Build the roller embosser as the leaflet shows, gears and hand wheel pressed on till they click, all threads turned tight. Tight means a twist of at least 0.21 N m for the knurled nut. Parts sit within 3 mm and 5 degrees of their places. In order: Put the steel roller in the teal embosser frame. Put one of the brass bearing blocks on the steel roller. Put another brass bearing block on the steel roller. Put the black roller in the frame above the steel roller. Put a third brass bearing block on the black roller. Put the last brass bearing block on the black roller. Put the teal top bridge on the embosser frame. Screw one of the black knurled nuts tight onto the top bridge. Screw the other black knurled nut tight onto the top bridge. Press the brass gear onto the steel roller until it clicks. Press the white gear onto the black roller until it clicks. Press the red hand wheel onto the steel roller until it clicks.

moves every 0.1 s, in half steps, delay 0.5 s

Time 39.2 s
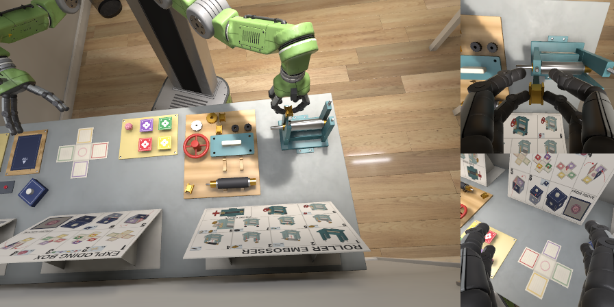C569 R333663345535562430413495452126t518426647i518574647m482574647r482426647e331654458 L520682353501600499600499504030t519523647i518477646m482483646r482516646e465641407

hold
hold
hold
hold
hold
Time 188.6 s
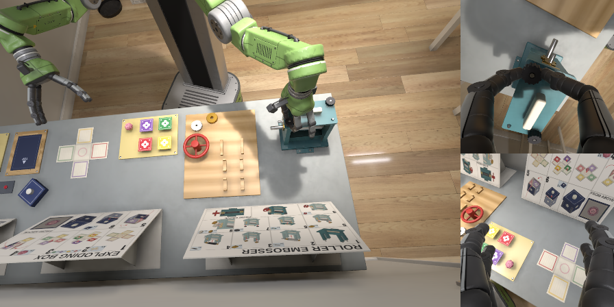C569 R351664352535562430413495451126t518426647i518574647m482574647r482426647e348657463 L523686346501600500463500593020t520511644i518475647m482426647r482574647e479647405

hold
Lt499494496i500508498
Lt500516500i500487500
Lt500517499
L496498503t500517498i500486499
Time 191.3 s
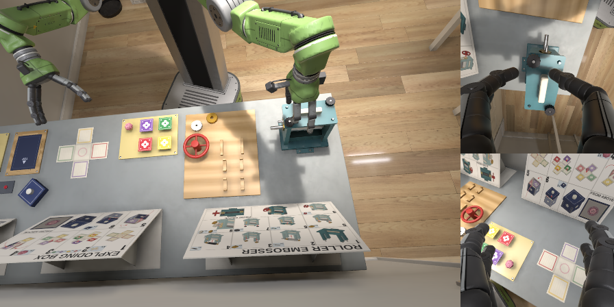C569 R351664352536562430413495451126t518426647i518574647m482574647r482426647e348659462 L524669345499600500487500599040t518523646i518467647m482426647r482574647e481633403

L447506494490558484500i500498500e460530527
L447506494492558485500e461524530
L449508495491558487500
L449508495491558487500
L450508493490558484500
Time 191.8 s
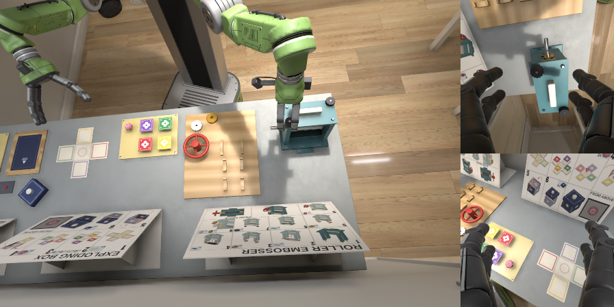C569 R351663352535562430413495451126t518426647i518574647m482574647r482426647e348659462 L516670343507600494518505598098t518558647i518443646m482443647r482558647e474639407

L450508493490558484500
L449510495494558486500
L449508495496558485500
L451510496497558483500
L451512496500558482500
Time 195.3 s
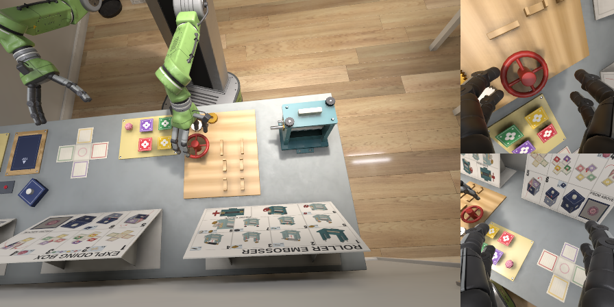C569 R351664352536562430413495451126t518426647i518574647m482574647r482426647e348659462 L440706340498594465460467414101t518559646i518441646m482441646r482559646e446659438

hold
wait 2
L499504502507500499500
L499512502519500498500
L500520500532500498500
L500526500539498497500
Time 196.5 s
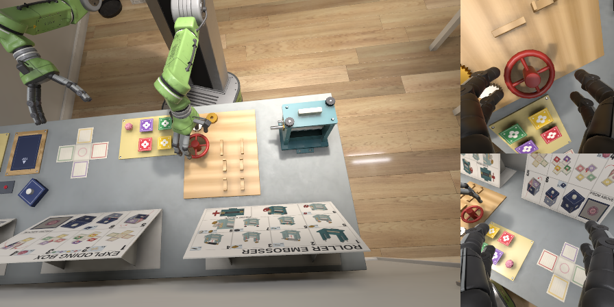C569 R351663352536562430413495451126t518426647i518574647m482574647r482426647e348659462 L440709340499597477460478411101t518559646i518441646m482441646r482559646e446657431

L499506502
hold
hold
Lt500496500i500503500m500503500r500497500
Lt500490500i500509500m500509500r500491500
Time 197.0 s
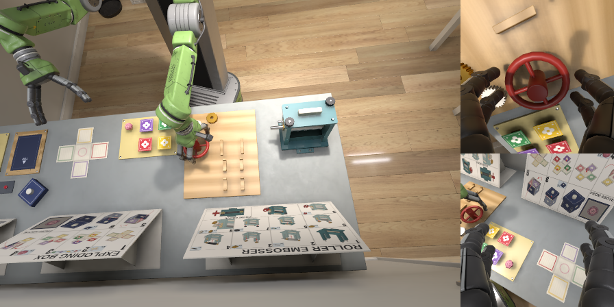C569 R351664352536562430413495451126t518426647i518574647m482574647r482426647e348659462 L440719340500600500461500408101t518559646i518441646m482441646r482559646e445655417

Lt500488500i500513500m500513500r500487500
Li500506500m500506500
Lt500506500i500501500m500501500r500499500
Lt500491501i500522499m500523499r500479499
Lt500474498i500543492m500544493r500458493
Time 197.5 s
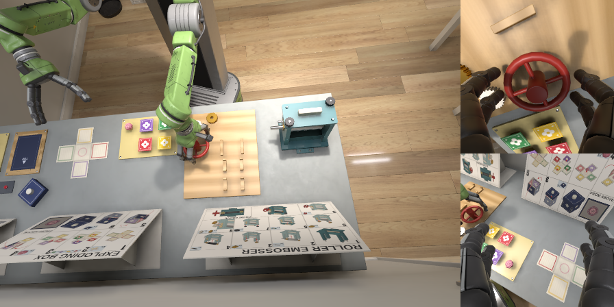C569 R351664352536562430413495451126t518426647i518574647m482574647r482426647e348659462 L440720340500600499461500408097t518556646i518443646m482443646r482557646e445655418

Lt500462493i500556483m500557483r500442483
Lt500462493i500554483
hold
hold
Re499512493 L501482503t500465495i500552485m500553485r500444484e501508498
Re497514492 L501466498e501498494
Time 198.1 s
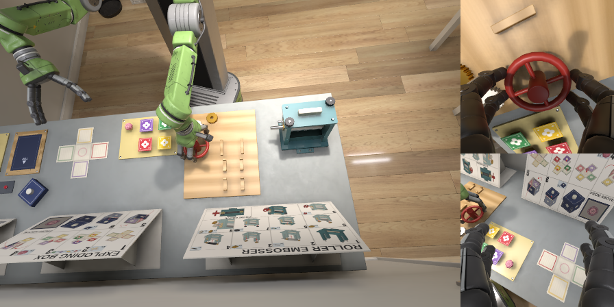C569 R351663352536562430413495451126t518426647i518574647m482574647r482426647e348659462 L440720340500600499461500408083t518552647i518452646m482451646r482551646e445655418

L503458479t499466495i500551486m500552486r500445485
L503460457
L506476438
L507492428
L507510432
L506520447
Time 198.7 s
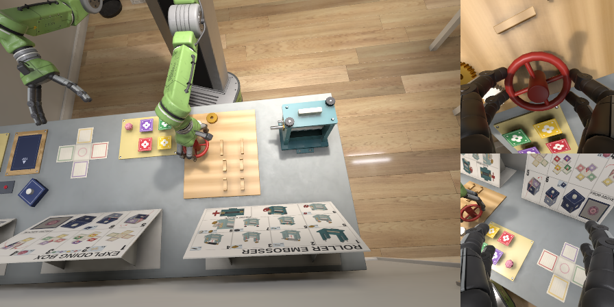C569 R351664352536562430413495451126t518426647i518574647m482574647r482426647e348661462 L440718340500600499461499408081t519550647i518453646m482452646r482550646e445656418

L504528473
L502530492
L501526503
L500516504
L499506502
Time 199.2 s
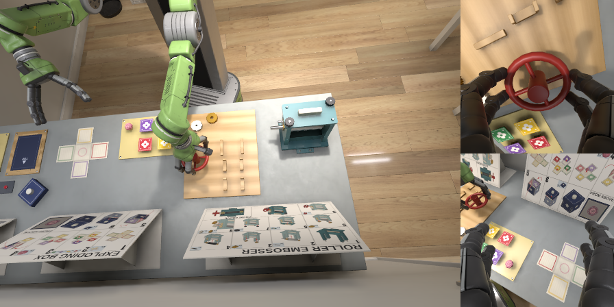C569 R351664352535562430413495452126t518426647i518574647m482574647r482426647e348661462 L441712326500600500461500408081t519550647i518453646m482451646r482550646e445649402

L499502502
hold
hold
Lt500483499i500527497m500528497r500471497
L499498502t500501500i500500501m500500501r500500501
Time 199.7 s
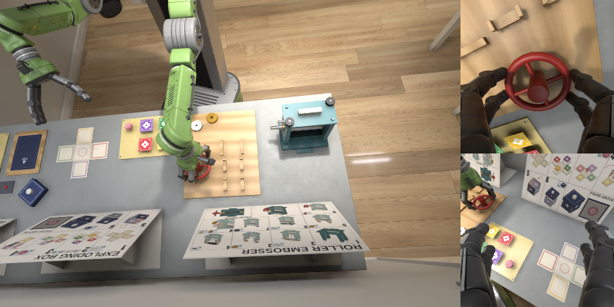C569 R351663352536562430413495451126t518426647i518574647m482574647r482426647e348661462 L442719321500600500461500408081t519550647i518453646m482451646r482550646e445650398

Li500499500m500499500r500501500
Lt500501500i500499500m500499500r500501500
L501498503t500501500i500499500m500499500r500501500
Lt500502500i500499500m500498500r500502500
Lt500508500i500491500m500492500r500508500
Li500490500m500492500r500509500
Lr500505500
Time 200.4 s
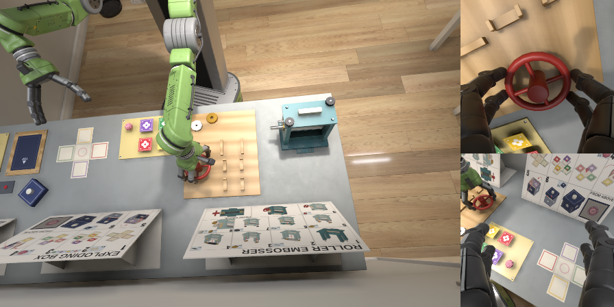C569 R351664352536562430413495451126t518426647i518574647m482574647r482426647e348661462 L442720321500600499461500408086t519552647i518450647m482449647r482552647e445650398

Lt500501500
hold
hold
hold
hold
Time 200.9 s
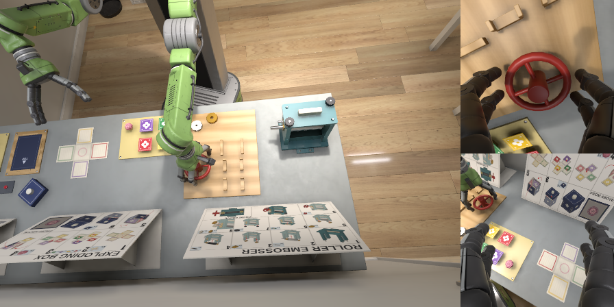C569 R351663352536562430413495451126t518426647i518574647m482574647r482426647e348661462 L442719321500600499461500408102t519560647i518442647m482441647r482560647e445650398

Re499498497 Le501514498
L499496502t500497500i500501500m500501500r500499500
Re499498497 L499482502t500491500i500507500m500506500r500493500e501512498
L499462502t500487500i500511500m500511500r500488500
L500440504t500491500i500511500m500511500r500488500
L502420505t500495500i500511500m500511500r500488500
L513412529491490500500t500497500i500511500m500511500r500488500
L524412559481476502500t500496500i500512500m500512500r500488500
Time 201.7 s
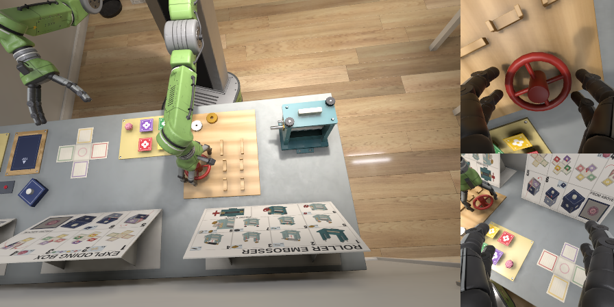C569 R351664352536562430413495451126t518426647i518574647m482574647r482426647e348661462 L442720321500600499461500408104t519560647i518440647m482440647r482560647e445652398

L533432592478466505500t500494500i500512500m500512500r500488500
L535454611482462505500t500492500i500512500m500512500r500489500
L531482622494464504500t500491500i500505500m500505500r500495500
L523502625503468504500t500488500i500505500m500505500r500496500
L517522620510472503500t500497500i500506499m500506499r500494499
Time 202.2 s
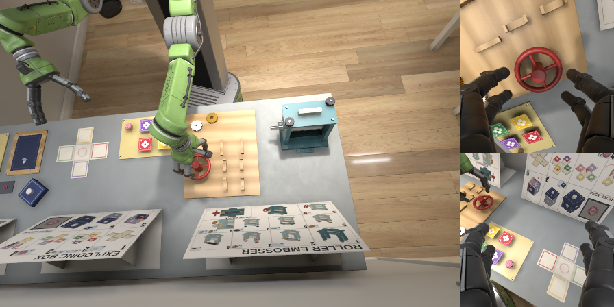C569 R351664352536562430413495451126t518426647i518574647m482574647r482426647e348660462 L443704322500600496463497407075t519547647i518456647m482456647r482543647e445650402

L514538612514474503500t500488497i500522494m500522494r500478494
L512554588515480501500t500496500i500501500m500501500r500499500
L507566562513488502500e498508546
Re500496500 L504562533511494501500e497510523
L502548514r500505501
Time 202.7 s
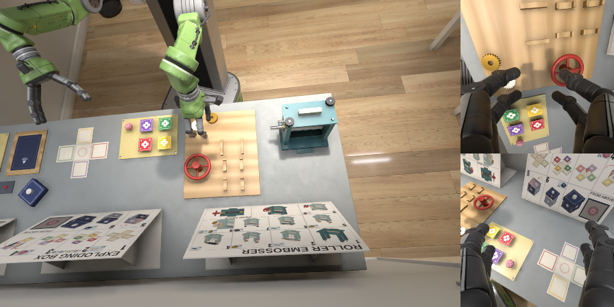C569 R351663352536562430413495451126t518426647i518574647m482574647r482426647e348660462 L450693346500598483490483402051t519536647i518469647m482469647r482531647e448657433

L500528504m500498500
hold
hold
hold
hold
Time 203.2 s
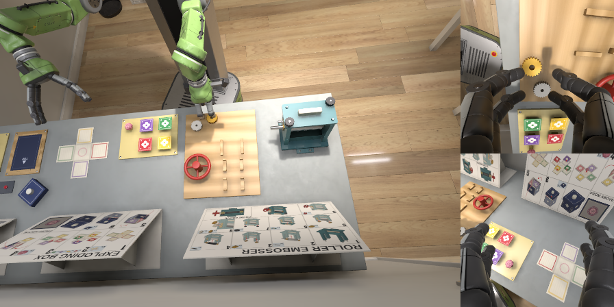C569 R351663352536562430413495451126t518426647i518574647m482574647r482426647e348660462 L453707369500600493507493401038t519528647i518474646m482474647r482526646e447660449

hold
L501500503
hold
hold
hold
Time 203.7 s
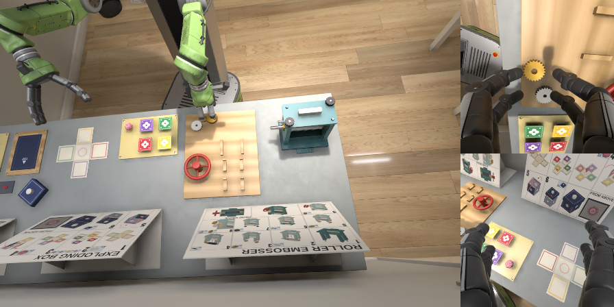C569 R351663352536562430413495451126t518426647i518574647m482574647r482426647e348660462 L453710369501600494508494400039t519528647i518473647m482472647r482528647e447662449

hold
L499516502504498502500
L499534502508498502500
L501548503511500501500
L499554502
L499546502504500502500
L501534503
L501516503
hold
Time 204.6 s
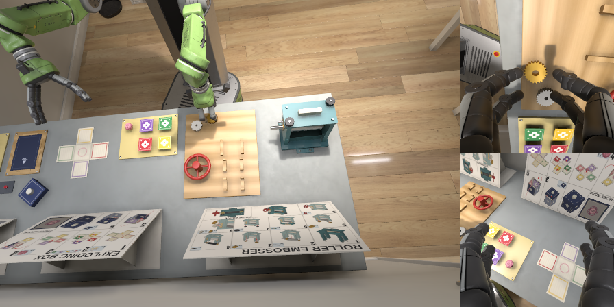C569 R351663352536562430413495451126t518426647i518574647m482574647r482426647e348660462 L453714370500600497509497400039t519528647i518473647m482472647r482528647e447663448

hold
Lt500497500i500503500m500503500r500497500
Lt500491500i500508500m500508500r500491500
Lt500488500i500512500m500512500r500488500
Lt500494500i500505500m500506500r500495500
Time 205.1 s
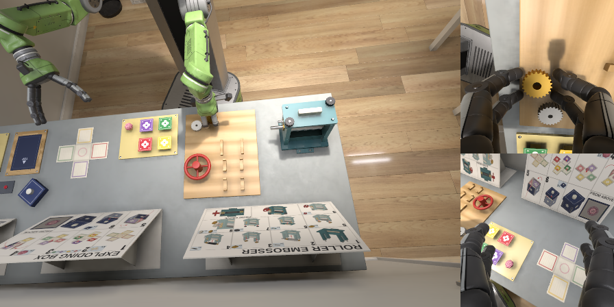C569 R351664352536562430413495451126t518426647i518574647m482574647r482426647e348660462 L453724370499600501508501400039t519528647i518473647m482472647r482528647e447665446

Lt500490496i500515495m500515495r500485495
Lt500478488i500532483m500532483r500468483
Lt500467480i500545469m500545469r500455469
Li500544470m500544471r500456470
Lt498471483i500543471r500457471
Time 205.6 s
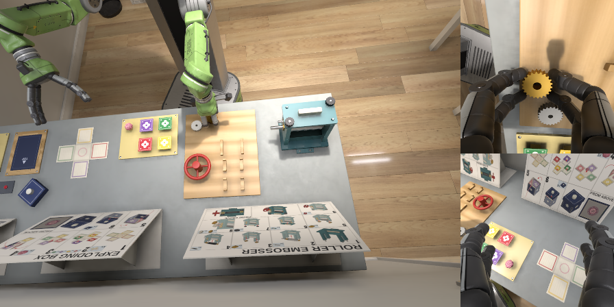C569 R351664352536562430413495451126t518426647i518574647m482574647r482426647e348660462 L453724370499600500508501400029t519522647i518477647m482477647r482523647e447665446

Lt498472484
hold
hold
L499478502
L500452500
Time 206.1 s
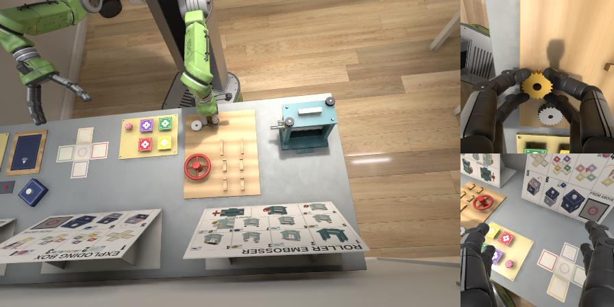C569 R351664352536562430413495451126t518426647i518574647m482574647r482426647e348660462 L453724370499600501508501400016t520515644i518483645m482482645r482517645e447665446

L504424493497500496500
L509408482497500492500
L525414450492500480500
L541434413487502467500
L550458391483502458500
L554472386482502455500
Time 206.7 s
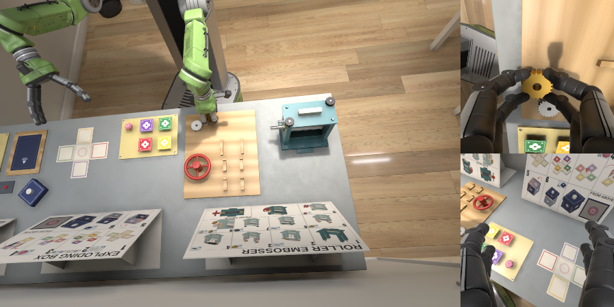C569 R351664352536562430413495451126t518426647i518574647m482574647r482426647e348660462 L453718370499600500508500400016t520515644i518483645m482482645r482517645e447664446

L555482402485502448500
L552486427491500442500
L544494470501498438500
L534500508510496438500
L529504532515494438500
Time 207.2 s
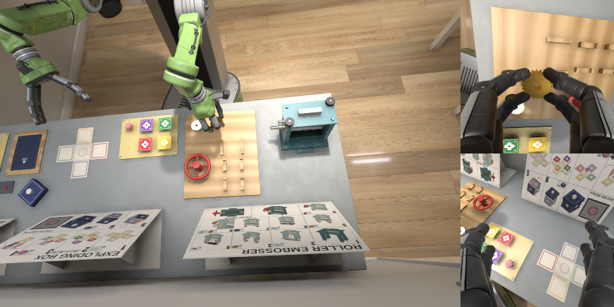C569 R351664352536562430413495451126t518426647i518574647m482574647r482426647e348660462 L462701350524597490506488401016t520515644i518483645m482482645r482517645e447659434

L528508538517492439500
L533518537518492442500
L538526532516492445500t497473485i501543471m501543472r501457471
L545540522510496453500
L550550511503498462500i501543471m501543472r501457472
